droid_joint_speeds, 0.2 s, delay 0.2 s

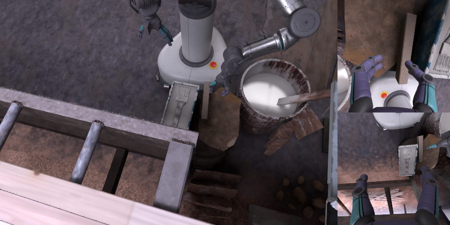R joints 150 6 36 98 -24 -62 -48, 319 -63 753, 0 0 -100, 0 100 0, 83, tips 0 -50 96, 8 49 97, -8 49 97. L joints 57 53 88 114 -137 -57 172, 321 155 482, 34 -15 -93, 14 -97 21, 37, tips 0 25 96, 8 -24 97, -8 -24 97. Torso joints 29. Camera 740 152 1320, -32 -18 -93, -26 96 -10

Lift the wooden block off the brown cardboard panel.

[0.00, 0.00, 0.00, 0.00, 0.00, -0.01, 0.00, 0.00, 0.000, 0.000, 0.000, 0.000, 0.000, 0.000, 0.000, 0.000, 0.000, -0.09, -0.13, 0.12, -0.02, -0.05, -0.13, 0.01, 0.54, 0.000, 0.000, 0.000, 0.000, 0.000, 0.000, 0.000, 0.000, 0.000, -0.002]
